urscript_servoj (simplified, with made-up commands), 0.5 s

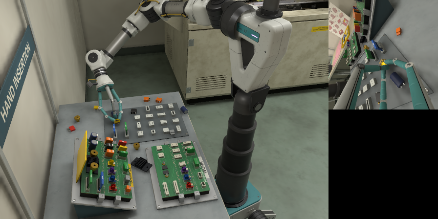R joints 66 70 -103 77 -32 61 -116, 486 -285 34, 0 77 -64, 1 -64 -77, 14, tips 0 15 189, 10 6 200, -12 8 202. Torso joints 429. Base. Camera 758 748 892, -35 -71 -61, -89 45 -1
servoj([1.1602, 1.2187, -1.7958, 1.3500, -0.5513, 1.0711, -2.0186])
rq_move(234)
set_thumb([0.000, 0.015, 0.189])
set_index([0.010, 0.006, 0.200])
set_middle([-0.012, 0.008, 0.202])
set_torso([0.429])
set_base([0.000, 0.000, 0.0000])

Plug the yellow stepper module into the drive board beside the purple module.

servoj([1.2951, 1.2351, -1.8815, 1.3514, -0.6026, 1.1729, -1.6631])
rq_move(255)
set_index([0.001, 0.005, 0.198])
set_middle([-0.003, 0.006, 0.199])
